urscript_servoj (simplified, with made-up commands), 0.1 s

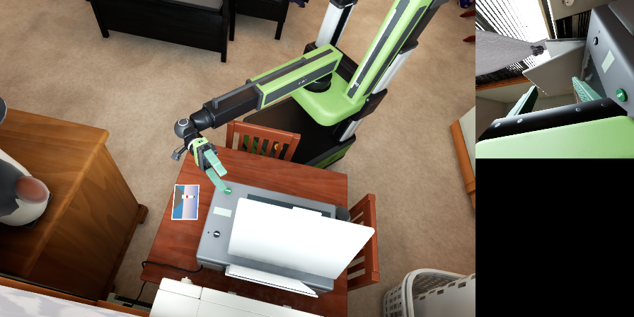R joints -3 185 96 -87 -1, 753 291 274, 0 100 10, 2 10 -100, 84. Torso joints 279. Camera 983 625 1053, -34 -41 -85, -84 54 8
servoj([-0.0520, 0.185, 1.6680, -1.5215, -0.0205])
rq_move(60)
set_torso([0.279])

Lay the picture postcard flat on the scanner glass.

servoj([0.0162, 0.214, 1.5084, -1.5370, -0.0102])
